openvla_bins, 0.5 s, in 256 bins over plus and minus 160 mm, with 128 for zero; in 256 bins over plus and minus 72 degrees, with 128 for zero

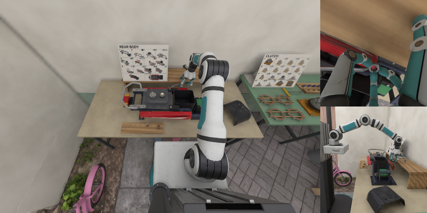R 244 -216 998, -7 55 83, 86 46 -22, 20, tips 0 -19 133, 112 -36 129, 12 15 133, -9 13 132, -57 -19 147. Base. Head 0 57. Camera 906, 0 -54 -84

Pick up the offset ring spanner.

128 127 123 128 128 129 8 128 128 128 128 128 128 128 128 128 128 128 128 128 128 128 128 128 128 128 128
